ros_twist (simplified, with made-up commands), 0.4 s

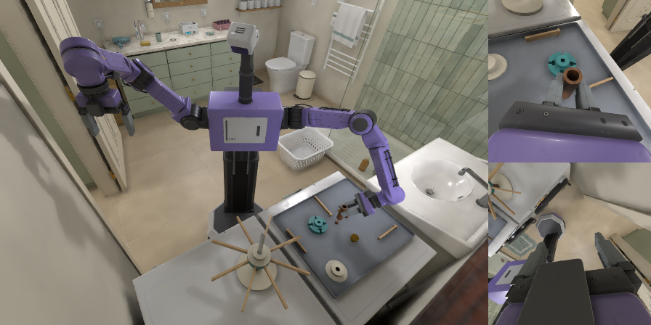R 431 -413 581, 0 0 -100, 0 -100 0, 94. L 413 449 115, -6 -78 -62, -100 7 0, 27. Base. Camera 1013 -67 1022, -71 6 -70, 4 100 4

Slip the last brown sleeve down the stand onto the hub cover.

right_twist: {linear: {x: 0.000, y: 0.000, z: 0.000}, angular: {x: 0.00, y: 0.00, z: 0.00}}
right_gripper: {position: 0.094}
left_twist: {linear: {x: 0.088, y: -0.114, z: 0.166}, angular: {x: 0.01, y: -0.01, z: -0.09}}
left_gripper: {position: 0.017}
cmd_vel: {linear: {x: 0.000, y: 0.000}, angular: {z: 0.000}}
